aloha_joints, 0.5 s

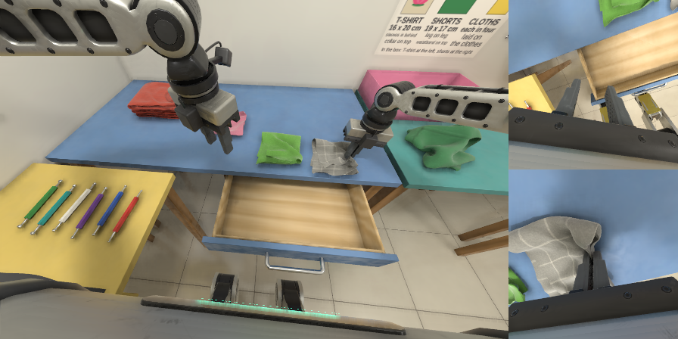R joints 91 43 -111 75 98 -67 39, 530 -280 807, 4 5 -100, -14 -99 -5, 4. L joints 108 40 -96 120 99 -83 47, 378 105 973, 12 -7 -99, -53 -85 0, 40. Torso joints 359. Base. Head 5 52. Camera 115 6 1225, 61 5 -79, 9 -100 0
[1.882, 0.700, -1.677, 2.096, 1.720, -1.444, 0.824, 0.36, 1.589, 0.756, -1.941, 1.318, 1.704, -1.173, 0.673, 0.03, 0.359, 0.000, 0.000, 0.000, 0.086, 0.908]

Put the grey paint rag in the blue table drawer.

[1.881, 0.701, -1.678, 2.097, 1.719, -1.443, 0.824, 0.36, 1.674, 0.746, -1.899, 1.367, 1.723, -1.279, 0.730, 0.04, 0.360, 0.000, 0.000, 0.000, 0.087, 0.907]
